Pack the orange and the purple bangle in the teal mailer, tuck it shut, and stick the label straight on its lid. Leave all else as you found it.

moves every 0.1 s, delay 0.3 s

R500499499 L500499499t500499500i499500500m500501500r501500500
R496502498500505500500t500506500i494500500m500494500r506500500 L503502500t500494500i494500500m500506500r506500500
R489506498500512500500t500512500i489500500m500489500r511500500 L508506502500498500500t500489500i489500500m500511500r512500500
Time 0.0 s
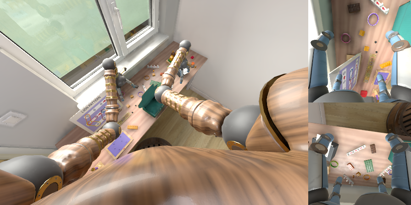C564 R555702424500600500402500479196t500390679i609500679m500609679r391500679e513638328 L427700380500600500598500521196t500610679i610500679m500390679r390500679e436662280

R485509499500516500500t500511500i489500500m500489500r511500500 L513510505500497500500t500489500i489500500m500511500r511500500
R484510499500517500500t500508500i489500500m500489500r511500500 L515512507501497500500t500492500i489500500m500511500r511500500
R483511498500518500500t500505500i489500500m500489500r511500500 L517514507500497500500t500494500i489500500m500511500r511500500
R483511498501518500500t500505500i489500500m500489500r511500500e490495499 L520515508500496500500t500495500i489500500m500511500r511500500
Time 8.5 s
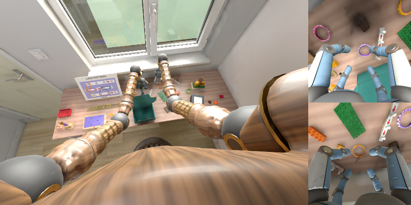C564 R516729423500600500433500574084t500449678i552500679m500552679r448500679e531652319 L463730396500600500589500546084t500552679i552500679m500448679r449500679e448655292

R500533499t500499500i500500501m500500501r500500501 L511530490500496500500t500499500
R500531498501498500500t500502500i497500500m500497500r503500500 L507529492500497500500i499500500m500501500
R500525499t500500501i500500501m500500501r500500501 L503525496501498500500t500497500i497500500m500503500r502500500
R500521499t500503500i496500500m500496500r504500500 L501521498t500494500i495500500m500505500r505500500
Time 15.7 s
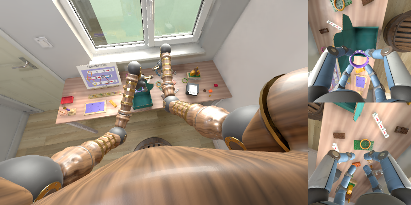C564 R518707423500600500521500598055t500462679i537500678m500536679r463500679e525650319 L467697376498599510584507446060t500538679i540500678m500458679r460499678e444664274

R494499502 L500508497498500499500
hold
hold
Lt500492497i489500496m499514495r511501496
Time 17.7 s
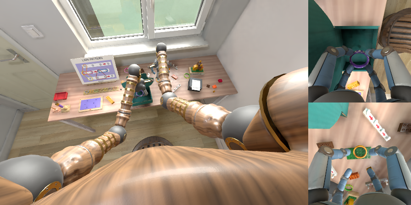C564 R512708426500600500530500595083t500448679i552500678m500551679r448500679e522647322 L468706373501600500584500446060t500538679i539500678m500459679r460500678e444664275

R500509500500501501500t500501500m500499500r501500500 L500512501
R499519500500502501500t500504499i495500499m500494499r506500499 L500524503500500501500
R499526499500502500500t500502500i499500500m500499500r502500500 L500532502
R500527500501502500500t500502500i498500500m500498500r503500500 L500535501500499500500
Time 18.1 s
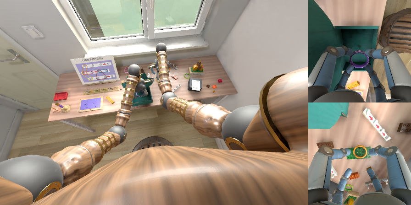C564 R512708427500600500530500595083t500448679i552500678m500551679r448500679e522647323 L468707374501600500584500446060t500538679i539500678m500459679r460500678e444664275

R500525500t500499501i500500501m500502501r499500501 L500534500
R500522499t500502500m500498500r502500500 L500528499
R499519498t500505500i496500500m500496500r505500500 L499521498
R499515498i495500500m500495500 L499515498t500494498i492501497m500510496r509499497
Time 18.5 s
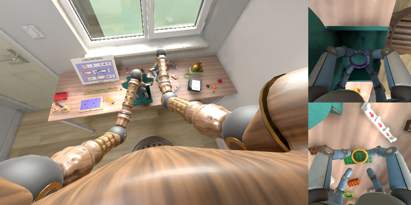C564 R512721427500600500534500594078t500451679i549500678m500549679r452500679e523647323 L468724375500600499584500446060t500538679i539500678m500459679r460500678e444664274

R500508499t500505500m500495500r505500500 L500508499t500498499i497500499m500504499r503500499
Rt500505500i496500500m500495500r505500500 L500503500t500501500i501500500m500499500r499500500
Rt500505500i496500500m500495500r505500500 Lt500501500i501500500m500499500r499500500
Rt500505500i496500500m500495500r505500500 Lt500502500i502500500m500498500r498500500
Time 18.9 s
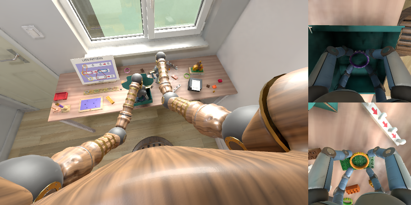C564 R512728427500600500533500594068t500456679i545500679m500544679r456500679e524647323 L468731375500600499584500447061t500538679i540500678m500458679r459500678e444665273

Rt500499500i496500500m501500500r501500500 Lt500502500i502500500m500498500r498500500
Rt500499500i496500501 Lt500507500i505500500m500495500r495500500
Rt500501499i500499500m500499499r502500499 Lt500508500i504500500m500494500r496500500
Rt500505499i496500498m500493498r507500498 Lt500507500r498500500
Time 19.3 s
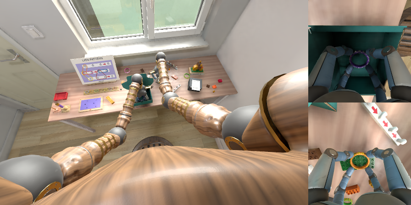C564 R512728427500600500533500594062t500460679i541500679m500541679r460500679e524647323 L468731375500600500584500446065t500540679i542500679m500456679r457500679e443665273

Rt500508497i491500496m500489496r511500496 Lm500496500
Rt500509497i488500496m500487496r514500495
Li499500500m500501500r501500500
Ri489500496 Lt500496499i495500499m500506499r506500499
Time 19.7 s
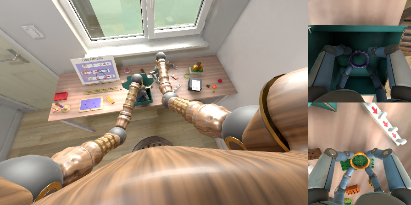C564 R512728427500600500533500594059t500461679i540500678m501540678r461500679e524647323 L468731375500600500584500446079t500549679i546500679m500450679r453500679e443665273

Lt500492498i490500497m500511497r510500497
Lt500491498i489500497m500512497r511500497
R500497498 L500497499t500501501i505500501m500498501r495500501
R500486498 L500487498i508500502m500495503r493500502
R500474498500501500500 L500476497t500501502i504500502r496499502
R504466492500502500500 L499464497t500492501i501500501m500498501r499500501
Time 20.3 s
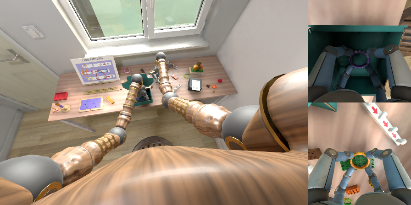C564 R512728427500600500533500594059t500462679i540500678m501540679r461500679e524647323 L468731375500600500584500446063t500541677i540500677m500459677r459501677e443665273

R509464484500503500500 L495457496501501500500t500488500
R517472471500505500500 L481460493504501499500t500487499m500500499
R524483459499507500500 L467469489506501499500t500487499
R526489453499509500500 L458477487508501498500t500498498i494500498m500507498r507500498
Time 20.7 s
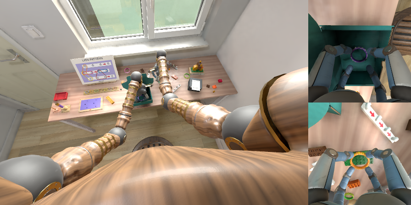C564 R514717425499600501535499594059t500462679i540500678m501540679r461500679e524650318 L467719374500600501584500446066t500539680i546500679m500454679r454500679e443665272

R525491453499509499500 L454482487509501498500t500499500i497500499m500502500r503500499
R517492452499508499500 L453484487510501498500t500497501i493500500m500506501r508500500
R504493452498507500500 L453484490510501498500t500497501i490500501m500510501r511500501
R486496456498505500500 L452485495510501498500t500496500i489500500m500512500r511500500
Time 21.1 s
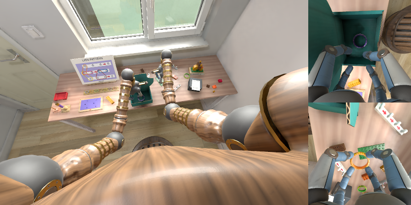C564 R523709408499600502546499589059t500462679i540500678m501540679r461500679e530661302 L453706370503599512583504445052t500528678i543500678m500457678r458500678e438669262

R470498462499503500500 L452485501510501498500t500498500i488500500m500513500r513500500
R458500469 L454486509510501498500i495500500m500511500r506500500
R452500475 L456487516510501498500i495500500m500506500r506500500
R450500480e486498495 L458488520510501498500t500499500i498500499m500502499r503500499
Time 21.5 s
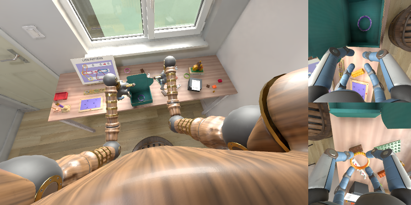C564 R523706390500600501553499585059t500462679i540500678m501540679r461500679e535666290 L434700368506597525583509445040t500525679i534500679m500465679r467500679e436671254

R449500484 L462489521509501499500t500496498i493500497m500505497r507500497
R447499488 L471491516507500499500t500501500i497500500m500501500r501500500
R448499492 L481493511505500499500
R449499494 L491496505503500500500t500502501m500499501
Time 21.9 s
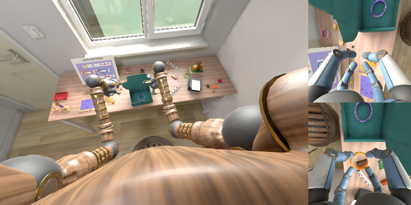C564 R504706379500600501554499584059t500462679i540500678m501540679r461500679e534668284 L415694375511592539582514445029t500523679i527500679m500475679r475500679e433670255

R452498494
R463498496 L501499499
R476499497
R488499498
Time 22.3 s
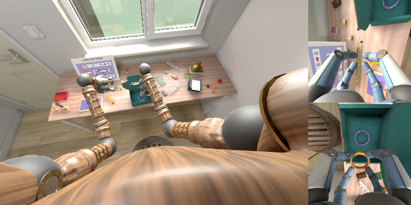C564 R478707375500600500554500584059t500462679i540500678m501540679r461500679e523664286 L406691381512588546582517445029t500524679i524500679m500476679r476500679e431669258

R496499499
hold
R501499499
hold
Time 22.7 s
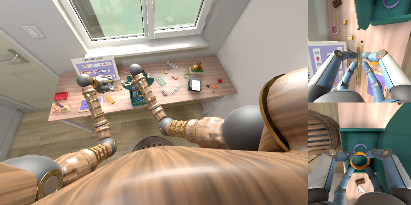C564 R468706374500600500554500584059t500462679i540500678m501540679r461500679e519663287 L406691381512588546582517445028t500524679i524500679m500476679r476500679e431669258

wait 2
Rt500509497i490500497 L501499499
L502499499
R502500499 L503499499
Rt500508497m499487495
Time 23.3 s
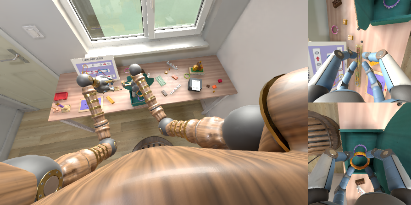C564 R468706374500600500554500584058t500462679i540500678m501540679r461500679e519663287 L406691381512588546582517445028t500524679i524500679m500476679r476500679e431669258

hold
hold
R502509501
R502521501500501500500
R502529501
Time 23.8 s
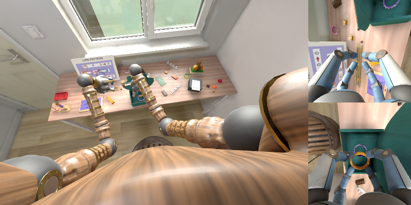C564 R468707374500600500554500584058t500462679i540500679m501540679r461500679e520663287 L406691381512588546582517445028t500524679i524500679m500476679r476500679e431670258

R502532501
R502530500
R502524499
R501518499
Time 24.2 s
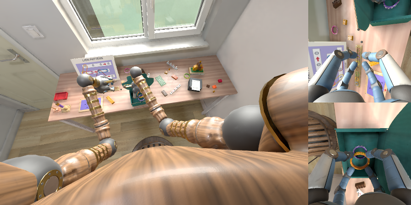C564 R468715375500600500555500584058t500462679i540500679m501539679r461500679e521664287 L406691381512588546582517445028t500524679i524500679m500476679r476500679e431670258

R501513499t500506498i493500498m500490497r509500497
R501507499t500502499i497500499m500497499r503500499
R501503499t500499500i501500500m500501500r499500500
Rt500499500i501500500m500501500r499500500
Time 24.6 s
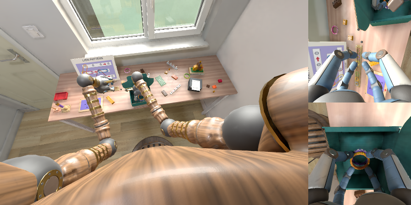C564 R468726375500600500555500584058t500462679i540500679m500539679r461500679e522664286 L406691381512588546582517445028t500524679i524500679m500476679r476500679e431670258

Rt500498500i502500500m500502500r498500500
R501501500t500498500i502500500m500502500r498500500
Rt500494500i505500500m500505500r494500500
Rt500495500r495500500
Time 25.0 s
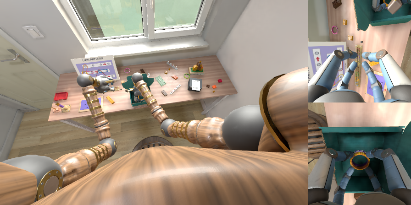C564 R468728375500600500555500584062t500460679i541500679m501542679r459500679e523665286 L406691381512588546582517445028t500524679i524500679m500476679r476500679e431670258

Ri503500500m500502500
hold
R500498499
hold
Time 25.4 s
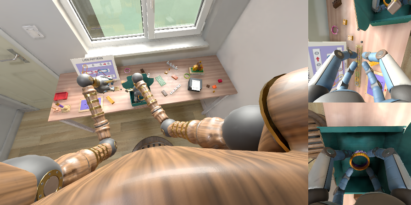C564 R468728375500600500555500584073t500454679i546500679m501546679r454500679e523665286 L406691381512588546582517445028t500524679i524500679m500476679r476500679e431670258

hold
hold
R501487498 L510499501
R502473498t500503500i497500500m499497500r503500500 L519499503
R508462499501500501500t500508500i491500500m499492500r509500500 L527499505
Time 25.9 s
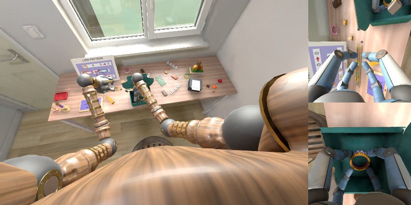C564 R468728375500600500555500584073t500454679i546500679m501546679r454500679e523664286 L406691381512588546582517445028t500524679i524500679m500476679r476500679e431670258

R515457501503500502500t500512500i488500500m500488500r512500500 L530499506
R528461506506499505500t500512500i488500500m500488500r513500500 L527499505500501500500
R540469512509499507500t500512500i487500500m500488500r513500500 L520499504
R546474515510499508500t500506500i494500500m500494500r506500500 L511499502
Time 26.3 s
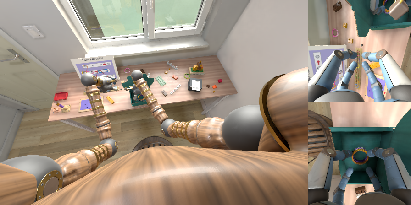C564 R470718375499600502555499584066t500457679i543500679m500543679r457500679e523665285 L413692382512588546582517445028t500524679i524500679m500476679r476500679e432670258

R547476515511498509500t500504498i493500497m500493497r507500497
R547476515511498509500t500502500i497500500m500497500r503500500
R547476515511498508500t500500501i499500500m500499500r501500500
R547477516511499508500t500502499i496500498m500496498r504500498
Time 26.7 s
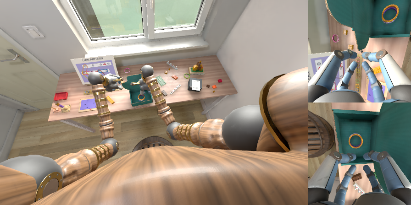C564 R486701381487598516553493584037t500472679i529500679m500529679r471500679e537669279 L421691385512588545582517445028t500524679i524500679m500476679r476500679e433670258

R542479517511499508500t500502500i498500500m500499500r502500500
R526489524508499506500t500501500i499500500m500499500r502500500
R508500531505500504500t500503498i496500498m500496498r505500498
R496505528503500502500t500501501i500500501m500500501r500500501
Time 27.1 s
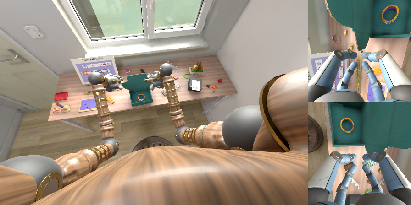C564 R506691388474591531552486584031t500474678i525500677m500525677r476500677e547671274 L421691385513588546582517445028t500524679i524500679m500476679r476500679e433670258

R492506520t500500501i500500501m500500501r501500500e483496513
R494504510t500502499i496500499m500497499r504500499e487498509
R497501503t500501500i501500500m500501500r499500500e494499504
Rt500500501i501500501m500500501r498500501
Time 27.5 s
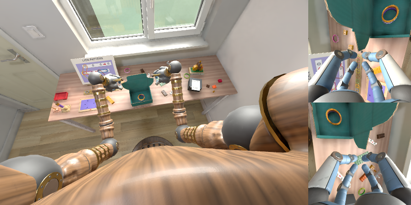C564 R509691401469588537552483583028t500476678i524500678m500524678r477500678e542670280 L421692385513588545582517445028t500524679i524500679m500476679r476500679e433670258

hold
Rt500499500
hold
hold
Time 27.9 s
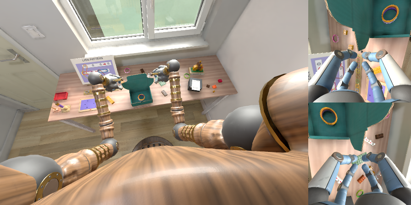C564 R508691403469588537553483583028t500477679i524500679m500524678r477500678e541670281 L421691384513588546582517445028t500524679i524500679m500476679r476500679e433670258

hold
L500499499
R499500499 L499499499
hold
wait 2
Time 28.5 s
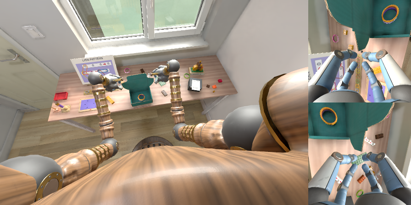C564 R507692403469588537553483583028t500476679i524500679m500524679r477500679e541670281 L421691385513588546582517445028t500524679i524500679m500476679r476500679e433670258

R490502497501500499500 L508503500501500501500
R480506495502499498500 L516506501501499503500
R476507494503499497500 L521507502501500504500
R477506494503501497500 L523505504502500504500
R480504494502506499500 L522504503502494502500
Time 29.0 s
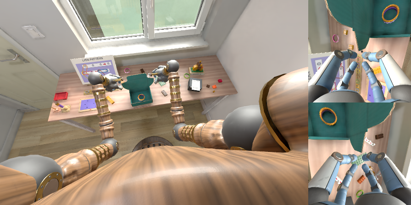C564 R504693402470588538552482583028t500476679i524500679m500524679r477500679e541670279 L423693385512588546581518445028t500524679i524500679m500476679r476500679e434670257

R484503494501512503500 L517503502502487498500
R488502495500516505500 L513502501503484495500
R492501495500517507500 L509501499503483494500
R495500496500517508500 L506500498503483494500
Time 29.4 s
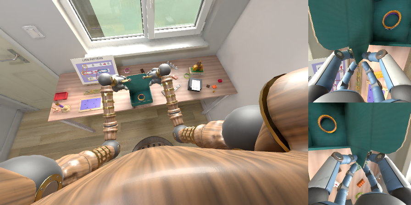C564 R495695400475587542557478579028t500476679i524500679m500524679r477500679e542670276 L432695387505587548584522451028t500524679i524500679m500476679r476500679e436670255

R497499496500517508500 L505499498504483493500
R498498495500517508500 L504499497504483492500
R500499495500516509500 L503499495504484492500
R500499495499516509500 L502498495503484492500m499501500
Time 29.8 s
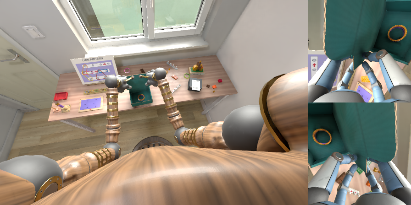C564 R492696399478585548577485562028t500476679i524500679m500524679r477500679e544671273 L435696387500585553596515476029t500524679i524500679m500476679r476500679e437671251

R500498495499516510500 L502498496503484491500
R500498495499516510500m498498499 L502498496503484490500t500501500
R500498495498515510500t500500501m497498499 L503498496503485490500m497502499
R499497496497515511500m496498499 L503497496503485489500m496502499
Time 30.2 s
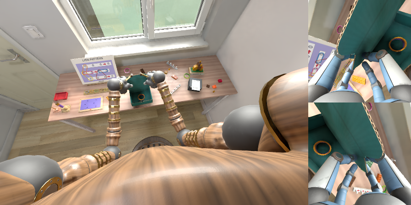C564 R491695398479582553592497540030t500476679i524500679m502525679r477500679e548672271 L436695386497583556600503501028t500523679i524500679m502475679r476500679e437672247

R499498496497515512500t500502500i497500500m496496499r502500500 L503497496502485488500i497500500m496504500r503500500
R499498495497515512500t500506500i495500500m497494500r504500501 L502498496502486488500i495500500m497506500r505500500
R500497494497514512500i495500500 L502498495502486488500i495500500r505500500
R501498493496511512500t500505500i494500500m498492499r505500500 L503498493502488487500i495500500m498508499r506500500
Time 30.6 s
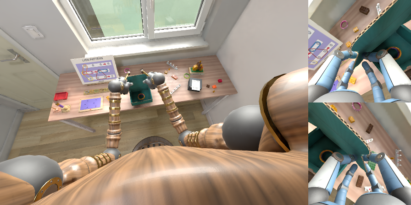C564 R491695396479581555597511520029t500476679i524500679m503525679r477500679e550672269 L437695385496581558597489522028t500523678i524500679m503476679r476500679e437672245

R501499491496509512500t500506499i494500499m498490498r506500499 L503498492501491488500i495500500m498509499r506500500
R499501491496509511500t500506499i494500499m498490498r506500499 L505500492500492489500i494500500m498509498r506500500
R496501491495509510500t500507499i494500500m497490498r506500500 L507502493500490489500i494500500m497510498r506500500
R494500492495512510500t500506500i500499500m497490498r505500500 L508501495500488489500i494500500m497510498r506500500
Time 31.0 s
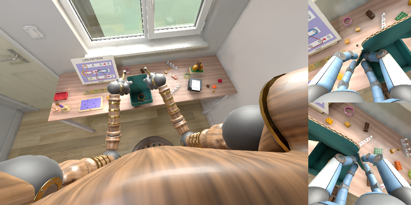C564 R491694394475580555595532497021t500482680i518500679m503522681r482500679e554672267 L438694382500580560585468542026t500524679i518500679m503479681r482500679e437672241

R493500494495514510500t500506499i501499499m497489497r505500500 L509499498500486488500i494500499m497510498r507500499
R491500495494514510500t500508499m497488497r506500500 L510499499500485488500i493500499m497510497r506500499
R490500495495515511500t500505497i494499497m497490495r505499497 L510499500500485489500t500495498i491500494m497513492r509500494
R490500494497515510500t500509494i484499493m497484491r512499492 L511499499501485490500t500490495i483500489m497521487r517499489
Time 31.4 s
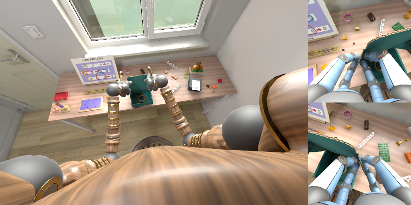C564 R489694390471579554587546479011t500487680i515501680m503518682r488500680e556672265 L441694380504580560571455555020t500524679i512500680m503484682r489500680e437672239

R491501492499514510500t500515490i476499487m497477485r520499486 L511500497504486491500t500486492i476499483m498527481r524499483
R495503488506509508500t500516490i475498485m498475484r523499485 L510504491509491495500t500490494m498525483r523497484
R498506484513503505500t500516490r522499485e540497478 L509507486514497500500t500493496m498524484
R499507485513500504500i477498486m497476485 L508506487514500502500
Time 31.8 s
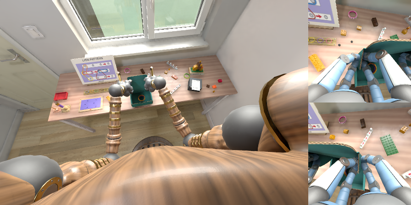C564 R486695389472578556571556457004t500490679i515501679m503514681r490501679e557672264 L445694380502579562547445568010t500518676i511501679m502489680r491503679e437672236

R499506489510499503500i477497486 L507505490511502502500
R498507492509498503500e513498482 L506505494509502502500i476500485r522496485
R497507492508498502500e504498477 L505506494508501502500
R498508491508498502500e499498474 L505506493509502502500
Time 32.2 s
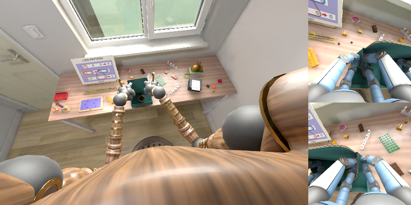C564 R486696385471567569564567462003t500490679i514501679m504513680r490501679e571671256 L446697376498567574543433561008t500517675i511501679m502489679r491503679e437672221

R498509490510498502500e498497471 L505507491510502502500t500494497
R498510490511498502500e496496469 L505508491510502503500r522495485
R498510490511498502500m496478486e492496470 L505508492511503504500e509494478
R500512490512497500500e491495470 L504510491512504506500e517494477
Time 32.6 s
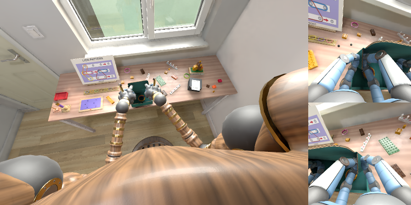C564 R487698382469556577562573472003t500490679i514501679m504513680r491501678e572670244 L447699373496557582545427552008t500517675i512501679m502489679r491503679e437670211

R502514490514496497500e489494469 L503512490512504508500e520493478
R503513491514495494500e489494475 L502510491511505511500i476499484e517494483
R503510494512494491500e492496483 L499507493507506513500e511496490
R502507497507495493500t501516490i477497486e495498492 L498504496504504510500
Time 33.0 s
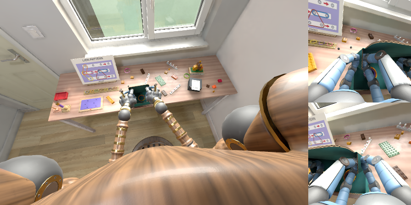C564 R488701379468543584562577484003t500490679i514501679m504513680r491501678e570668234 L447702370495544590550424540008t500516675i511501679m502489679r491503679e441668204

R501504498503497496500 L500501499502502505500
L501500500
Rt501517489i477496486m497479487 Lm499523485r523494485
R500499499500500500500
